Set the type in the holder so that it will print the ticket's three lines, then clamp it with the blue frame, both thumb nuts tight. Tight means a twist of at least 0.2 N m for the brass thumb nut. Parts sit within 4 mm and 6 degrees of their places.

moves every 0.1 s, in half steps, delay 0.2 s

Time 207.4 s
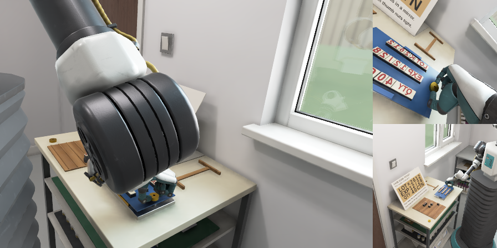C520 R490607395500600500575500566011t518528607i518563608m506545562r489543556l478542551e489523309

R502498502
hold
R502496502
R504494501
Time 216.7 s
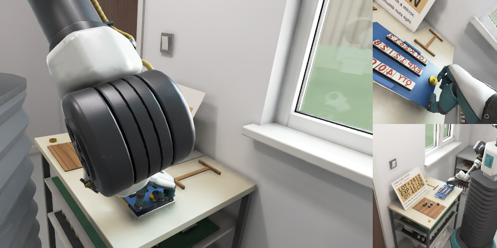C520 R490608390500600500575500566020t517523606i517571608m506543574r490540566l478539559e488521305

R487498530i500501500
R470496523
R467494529i500501501
R473496538t504500500
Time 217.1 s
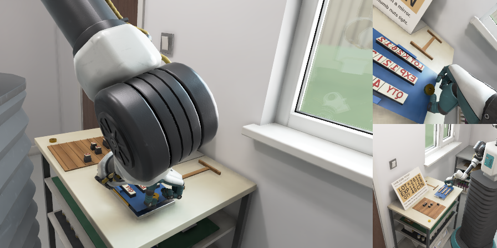C520 R494608395500600499576500566020t515522606i517570607m506543574r490540566l478539559e493521310

R476496537t505501499
R465498504
R459498469
R478498460t499501500
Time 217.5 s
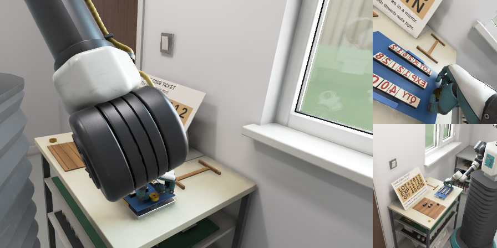C520 R489607400500600500575500566021t517522607i517571608m506543574r490540566l478539559e487527312

R507496471t499500500
R526498478
R527500472
R520500465i499496499
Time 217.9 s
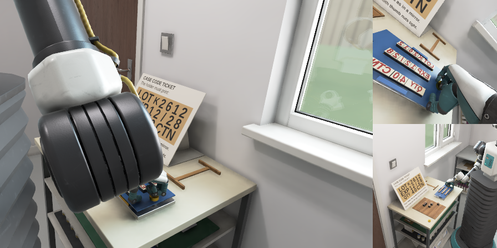C520 R485607396500600500575500566020t517523606i517572608m506543574r490540566l478539559e482527307

R519498471
R532498503i500495499
R539498535i500499499
R517498541
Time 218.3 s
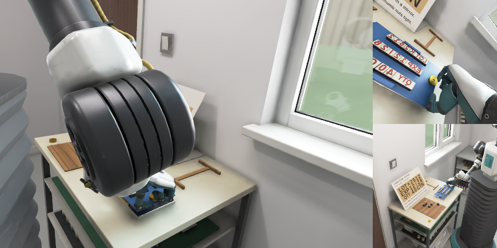C520 R490608390500600500575500566020t517522606i517571608m506543574r490540566l478539559e488520305

R489498531i500501500
R470496523
R467494529i500501501
R473496538t503501500
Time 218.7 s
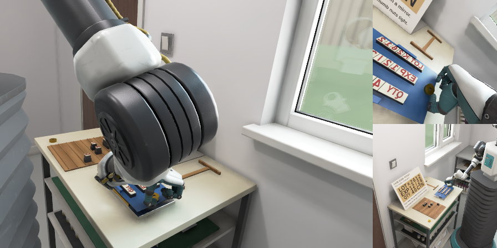C520 R494608395500600499576500566020t515522606i517570607m506543574r490540566l478539559e493520310

R476496535
R465498502
R459498469
R478498462
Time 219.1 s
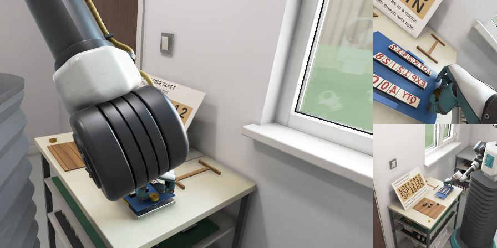C520 R489607400500600500575500566021t517522607i517571608m506543574r490540566l478539559e487527312

R507498473
R526498478
R527500472t499500500
R522500463i499497499
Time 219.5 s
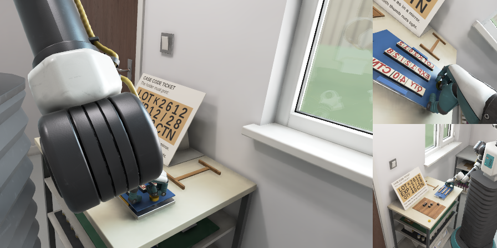C520 R485607396500600500575500566020t517523606i517572608m506543574r490540566l478539559e482527307

R512498463
R504498476i500496499
hold
R498498502i500499500
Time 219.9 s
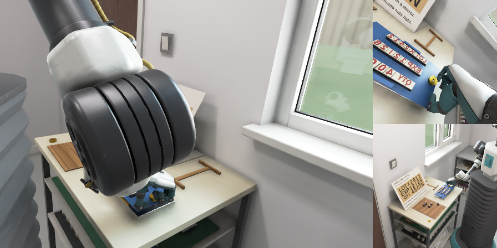C520 R490608389500600500575500566020t516523606i517572608m506543574r490540566l478539559e488520305

Ri500501500
R500498502
R515498517
R536498538
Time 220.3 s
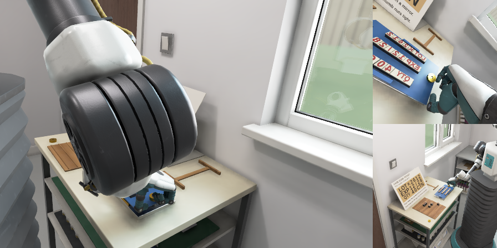C520 R490607388500600500575500566019t516523606i517570607m506543574r490540566l478539559e488520304

R529496545
R500496535
R476496524
R468496523t501500500
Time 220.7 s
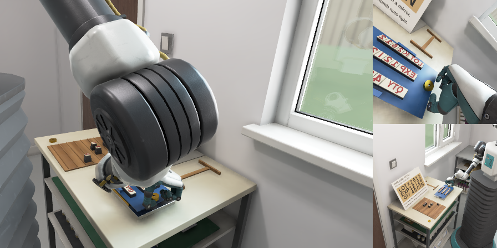C520 R495608394500600500575500566020t516523606i517571607m506543574r490540566l478539559e494519310

R470496534t504500500
R477496541
R470498521t505502499
R458498485
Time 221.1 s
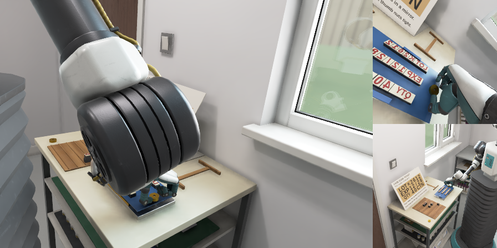C520 R491608397500600500575500566021t514521607i517571607m506543574r490540566l478539559e489525311

R466498462t500501500
R495496467t498500500
R518498477
R528500476
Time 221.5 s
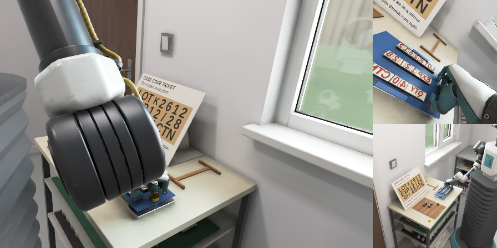C520 R485608397500600500576500566019t519523606i517571607m506543574r490540566l478539559e481529308

R524500465
R518500462i499496499
R525498486i500495499
R539496523i500497500
